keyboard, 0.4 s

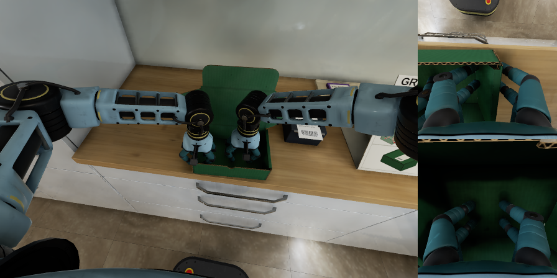R 110 547 347, 0 100 0, -99 0 11, 38, tips 19 -27 131, 19 27 131, -19 29 131, -19 -27 131. L -36 527 323, -5 100 1, -99 -5 11, 27, tips 18 22 130, 19 -21 129, -19 -21 130, -19 20 130. Base. Head 10 53. Camera 564, 0 80 61, 100 0 0

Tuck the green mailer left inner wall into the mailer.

R> z9 thumb 0 -1 0 middle 0 -2 0 L> a5 r1 x22 thumb 0 -7 -2 index 0 9 -3 middle 0 9 -2 ring 0 -9 -3
